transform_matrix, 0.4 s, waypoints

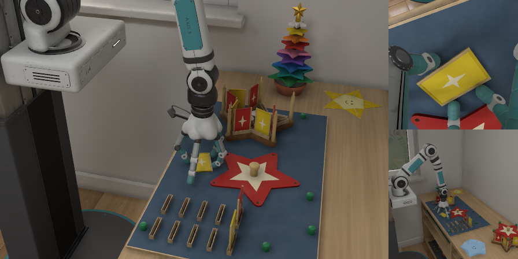R 449 8 784, 0 0 -100, 95 30 0, 64, tips 0 -39 146, 111 -36 131, 23 32 146, -23 33 147, -111 -36 131. Base. Camera 691 -1012 1561, -21 81 -54, 97 25 0
matrix: -0.303 0.953 -0.001 0.449 0.953 0.303 0.001 0.008 0.002 -0.001 -1.000 0.784; gripper: 0.064; thumb: 0.000 -0.039 0.146; index: 0.111 -0.036 0.131; middle: 0.023 0.032 0.146; ring: -0.023 0.033 0.147; little: -0.111 -0.036 0.131
base: 0.000 0.000 0.000

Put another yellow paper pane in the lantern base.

matrix: 0.010 1.000 -0.002 0.380 1.000 -0.010 0.003 0.000 0.003 -0.002 -1.000 0.783; gripper: 0.062; index: 0.114 -0.037 0.128; middle: 0.023 0.031 0.146; ring: -0.024 0.032 0.147; little: -0.113 -0.037 0.128
